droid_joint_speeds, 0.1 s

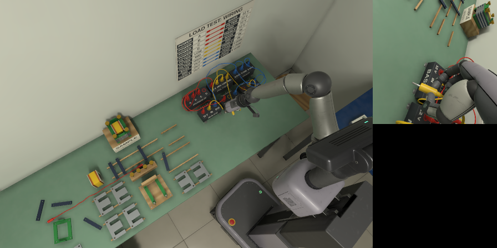R joints 141 11 7 112 20 -8 -86, 489 -129 139, 7 -30 -95, 53 82 -22, 2, tips 14 27 90, 16 46 92, 5 38 52, -8 36 47. Torso joints 797. Base. Camera 223 450 1329, 29 -28 -92, -68 -73 1

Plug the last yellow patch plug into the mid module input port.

[0.05, -0.23, -0.07, 0.16, 0.14, 0.72, 0.18, 1.00, 0.000, 0.000, 0.000, 0.000, 0.000, 0.000, 0.000, 0.000, 0.011, 0.000, 0.000, 0.000, 0.000, 0.000, 0.000, 0.00]
